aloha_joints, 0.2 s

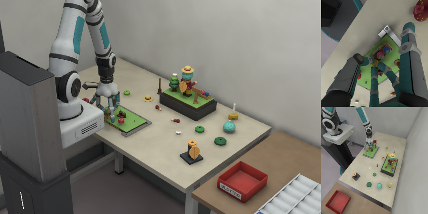R joints -24 27 131 1 21 35, 409 156 58, 0 0 -100, 98 -20 0, 14, tips 0 -14 146, 97 -31 142, 9 13 146, -9 12 146, -88 -29 145. Torso joints 710. Base. Camera -803 -1252 1176, 64 57 -51, 67 -74 2
[-0.416, 0.478, 2.291, 0.009, 0.370, 0.611, 0.09, 0.000, -0.014, 0.146, 0.097, -0.031, 0.142, 0.009, 0.013, 0.146, -0.009, 0.012, 0.146, -0.088, -0.029, 0.145, 0.710, 0.000, 0.000, 0.000]

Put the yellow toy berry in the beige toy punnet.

[-0.417, 0.486, 2.289, 0.008, 0.364, 0.611, 0.00, 0.000, -0.005, 0.141, 0.100, -0.032, 0.140, 0.005, 0.007, 0.142, -0.005, 0.006, 0.143, -0.089, -0.029, 0.145, 0.710, 0.000, 0.000, 0.000]
